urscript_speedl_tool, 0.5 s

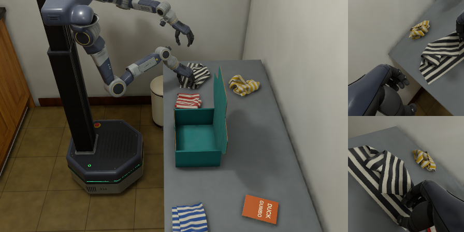R 58 1226 1555, 4 100 0, 100 -4 2, 24, tips 15 27 125, 22 66 126, 4 66 125, -13 66 122, -27 68 109. L 54 1142 1819, 8 100 -3, -95 8 31, 43, tips 15 -18 124, 21 -75 125, 4 -76 126, -13 -76 122, -28 -78 109. Base. Camera 2044, 0 69 72, 100 0 0

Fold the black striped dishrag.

speedl(in_tool([-0.004, 0.002, -0.013, 0.01, 0.00, -0.01]), a=5) # right
rq_move(169) # right
set_thumb([0.000, -0.006, -0.001]) # right
set_index([0.000, 0.011, -0.001]) # right
set_middle([0.000, 0.009, 0.000]) # right
set_ring([0.000, 0.012, 0.000]) # right
set_little([0.000, 0.011, 0.000]) # right
speedl(in_tool([0.043, -0.053, 0.051, -0.05, 0.00, -0.09]), a=5) # left
rq_move(146) # left
set_thumb([0.000, 0.000, 0.000]) # left
set_index([0.000, 0.002, 0.000]) # left
set_middle([0.000, 0.000, 0.000]) # left
set_ring([0.000, 0.002, 0.000]) # left
set_little([0.000, 0.002, 0.000]) # left
set_base([0.000, 0.000, 0.000])
